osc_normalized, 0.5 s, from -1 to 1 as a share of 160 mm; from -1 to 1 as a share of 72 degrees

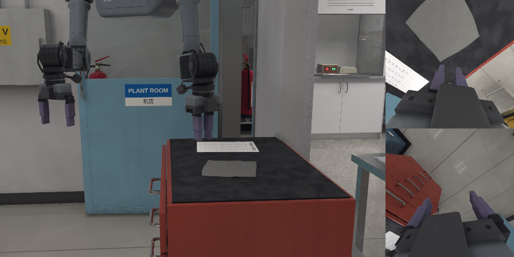R 463 -18 1039, 0 0 -100, 0 -100 0, 94. L 369 453 1013, -2 0 -100, 87 -50 -2, 27. Camera 1430 903 1271, -89 -41 -20, -41 91 -1

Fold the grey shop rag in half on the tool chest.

[0.000, 0.000, 0.000, 0.000, 0.000, 0.000, -1.00, 0.386, 0.561, -0.153, 0.004, 0.004, 0.374, 0.43]
